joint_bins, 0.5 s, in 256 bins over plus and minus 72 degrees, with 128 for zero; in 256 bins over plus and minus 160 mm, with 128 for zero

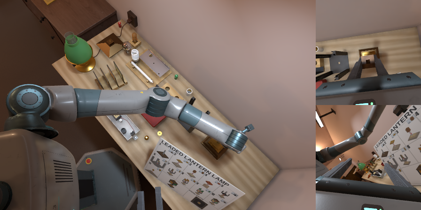R joints -15 17 3 121 -73 76 -15, 366 -85 1033, 13 99 4, 51 -3 -86, 128. L joints 63 5 -62 57 -144 89 73, 792 71 940, 27 16 -95, 50 -87 0, 40. Torso joints 852. Base. Camera 382 -32 1927, 10 33 -94, 98 -22 3

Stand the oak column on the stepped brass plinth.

128 128 128 128 128 128 128 255 124 125 121 114 129 113 127 58 128 128 128 128
